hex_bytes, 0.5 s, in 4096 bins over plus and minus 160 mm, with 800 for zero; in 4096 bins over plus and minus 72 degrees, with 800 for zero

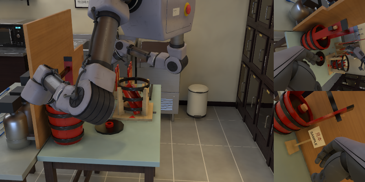R -189 529 1597, -21 89 40, -95 -8 -31, 22, tips 15 28 125, 22 66 125, 5 65 125, -11 40 66, -27 38 59. L -247 432 1084, 76 8 65, 52 -67 -52, 96, tips 15 12 123, 26 -105 124, 5 -106 125, -16 -106 122, -40 -102 103. Base. Camera 795, 0 37 93, 100 0 0

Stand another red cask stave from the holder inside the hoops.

7C866A7BC8E285EB82C50800800800800800800800800800800800800800800800800800800800800800000800800800800800800800800800800800800800800800800800800
